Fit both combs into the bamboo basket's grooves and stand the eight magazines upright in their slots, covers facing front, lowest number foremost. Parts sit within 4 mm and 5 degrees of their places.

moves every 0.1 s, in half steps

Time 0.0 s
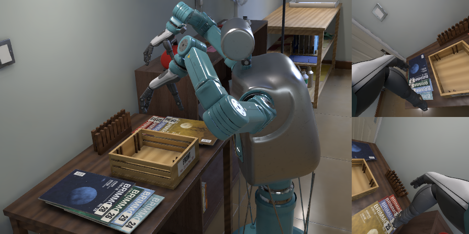C524 R479618664500600499400500507096t515488623i521606624m504606625e529596727 L483626558500600500600500492096t515512623i521394624m504394625e527608492

hold
R501502508
R501506520500500503500
R506512542500500506500
R511518567500500506500
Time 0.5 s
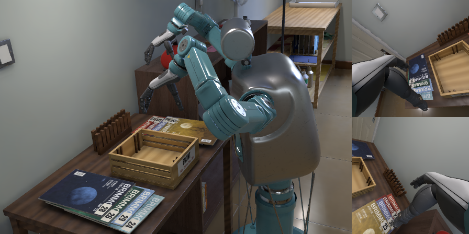C524 R480620671497600499400498507096t515488623i521606624m504606625e532599730 L483626558500600500600500492096t515512623i521394624m504394625e527608492

R513524593502500507500
R514530607502500510500
R514532612501500511500
R515530611502500510500
R513528601502500510500
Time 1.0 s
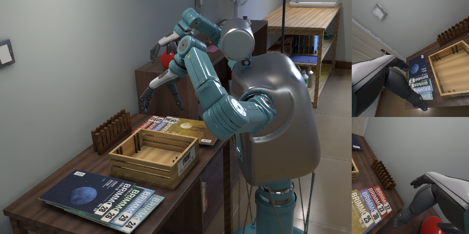C524 R483628700488599501401488507096t515488623i521606624m504606625e551617746 L483626558500600500600500492096t515512623i521394624m504394625e527608492

R512526590501500508500
R510520574500500506500
R507516556502500504500
R504510538502500504500
R503506524
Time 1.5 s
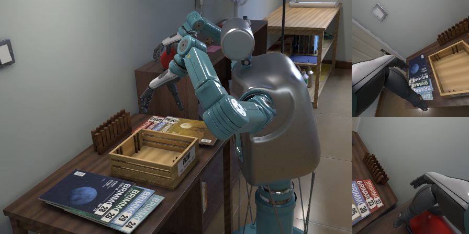C524 R485632716483599501402483507096t515488623i521606624m504606625e566628750 L483626558500600500600500492096t515512623i521394624m504394625e527608492

R501504514
hold
hold
hold
B501504497
B503513488
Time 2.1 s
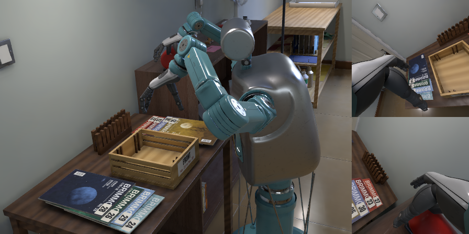C524 R485633717483599501402483507096t515488623i521606624m504606625e567629750 L483626558500600500600500492096t515512623i521394624m504394625e527608492

B506526475
B509538464
B512547456
B514554450
B516558446
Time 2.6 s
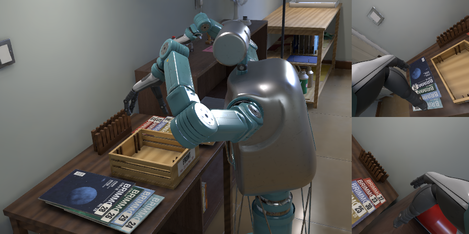C524 R493633710483598504404483521096t515488623i521606624m504606625e579629731 L469626553500600500598500478096t515512623i521394624m504394625e502607481

B516558444
B515555446
B513550452
B511543459
R500500500 B508533469
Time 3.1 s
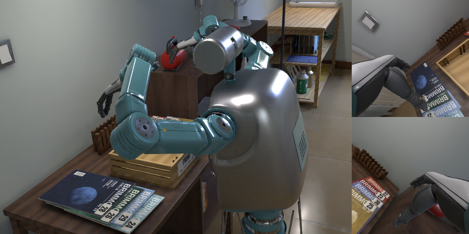C524 R502633699484598507410483540096t515488623i521606624m504606625e591629703 L448626550500600500591500459096t515512623i521394624m504394625e467608473

B505521480
B502509491
hold
hold
hold
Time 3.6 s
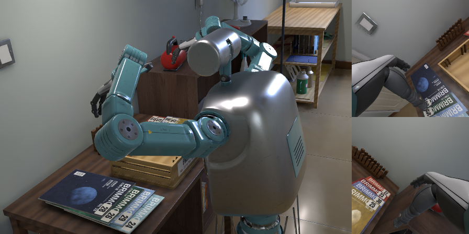C524 R504633697484599507411483543096t515488623i521606624m504606625e593629697 L444626550500600500590500456096t515512623i521394624m504394625e460608472

hold
hold
hold
L498506511502500501500t500496501i500505501m500505500
L496512526502500504500t500490501i500510501m500511500
L491524550502500507500t500489501i500512501m500512500
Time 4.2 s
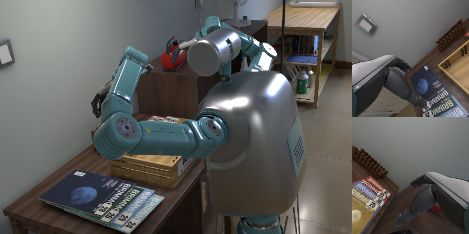C524 R504633696485599508411483543096t515488623i521606624m504606625e593629697 L443628554498600501590502456089t515506624i521402626m504401625e459607474

L487534573503500508500t500488500i500512500m500512500
L484544592505500510500t500488500i500511500m500512500
L483548602508500512500t500488500i500511500m500512500
L484550608508500512500t500487500i500511500m500512500e465486586
L483552609507500514500t500488500i500512500m500512500
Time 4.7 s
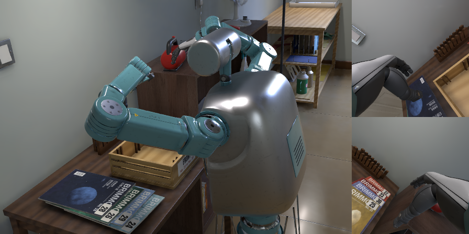C524 R504633696485599508411483543096t515488623i521606624m504606625e593629697 L438640580488599505589513457053t515488624i521419626m504419625e450604493

L480552609507502514500t500489500i500512500m500512500
L480552609508502515500t500490500i500511500m500511500
L481552608510500513500t500492500i500506500m500505500
L483552609510500513500t500497500i500503500m500503500e489518604
L483550609507500514500t500501500
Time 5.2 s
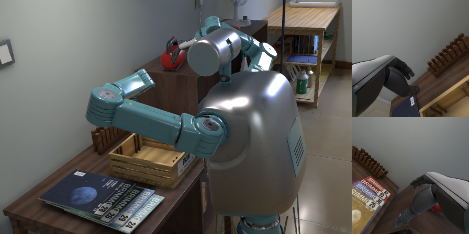C524 R504633696485599508411483543096t515488623i521606624m504606625e593629697 L433654610477597512586526457030t515476624i521431626m504430625e443607520

L481550608507500514500t500497499i500504499m500503499
L481550605507500514500t500498500i500501500m500501500
L481548602507500514500t500496499i500502499e514536591
L483544593508500512500t500500501i500498500e519534582
L485538582506502511500e519536569
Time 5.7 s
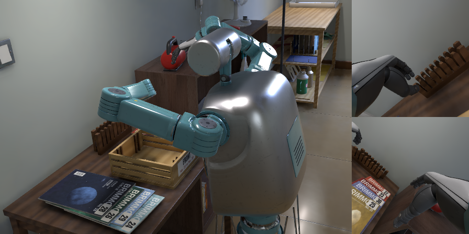C524 R504633696485599508411483543096t515488623i521606624m504606625e593629697 L428666636466593516583537459027t515474624i521433625m504432625e446615546

L487532568505500510500e520534560
L487528558506500508500e521528552
L490524555506500508500t500500499e519534545
L488524553505500507500e517550541
L489522549503500505500e517556536
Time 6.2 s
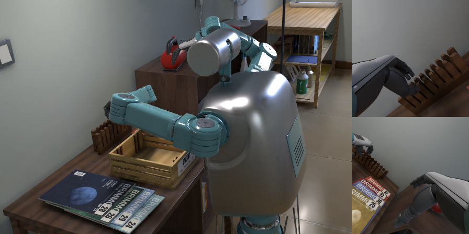C524 R504633696485599508411483543096t515488623i521606624m504606625e593629697 L425674652461590520580544460028t515475624i521432625m504432625e451626560

L492520540503500505500e518548531
L495514527e513536519
L498508517502502504500e508524512
L498504509e503512505
Le502506501
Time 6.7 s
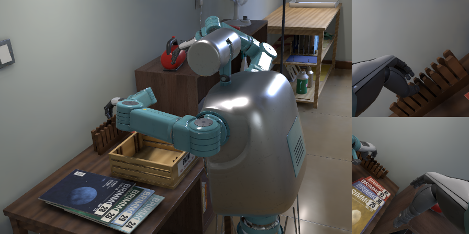C524 R504633696485599508411483543096t515488623i521606624m504606625e593629697 L424676658458588521579547460028t515475624i521432625m504432625e454634565

L500500500
hold
L500502500
L497510500
L496520502e500522500
L495530503e503536503
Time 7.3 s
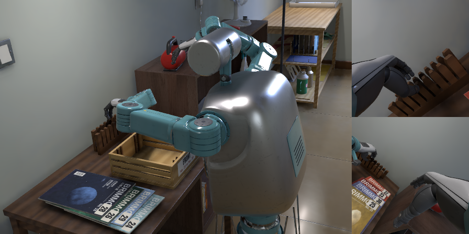C524 R504633696485599507411483543096t515488623i521606624m504606625e593629697 L423678658458588521579547460028t515475624i521432625m504432625e454637565

L496536505e504542501
L502528501e503534500
L507518495e498526496
L513510490e497520492
L520510489e497518492
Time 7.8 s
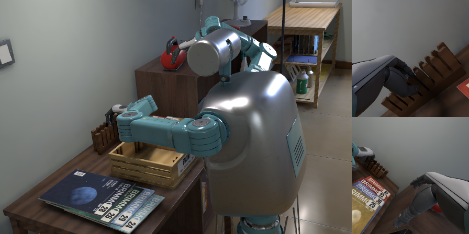C524 R504633696485599507411483543096t515488623i521606624m504606625e593629697 L424685658458588521579547460028t515475624i521432625m504432625e455645565

L523514488e499524492
L523518488e499524492
L519516490e500522494
L514512493e501518496
L507508498
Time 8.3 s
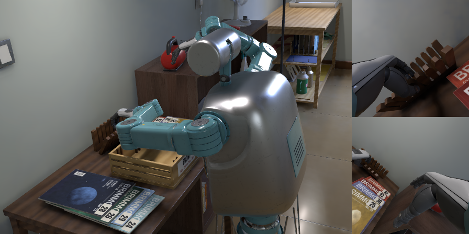C524 R504633696485599507411483543096t515488623i521606624m504606625e593629697 L430689655458588521579547460029t515475624i521432625m504432625e454651563

hold
hold
Lt500499501
Lt500501500i500502500m500503500
Lt500501500i500504500m500505500
